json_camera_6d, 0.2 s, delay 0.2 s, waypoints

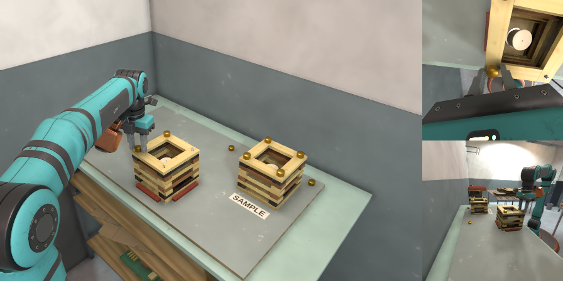R -239 22 1066, -3 83 56, 94 22 -27, 34. Base. Camera 789, 2 -82 -57
{"arm": {"position": [-0.239, 0.022, 1.066], "rotation": [0.347, -0.521, 0.780, 0.938, 0.217, -0.272], "gripper": 0.034}, "base": [0.000, 0.000, 0.000]}

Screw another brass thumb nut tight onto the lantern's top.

{"arm": {"position": [-0.239, 0.022, 1.066], "rotation": [0.350, -0.519, 0.780, 0.936, 0.217, -0.276], "gripper": 0.000}, "base": [0.000, 0.000, 0.000]}
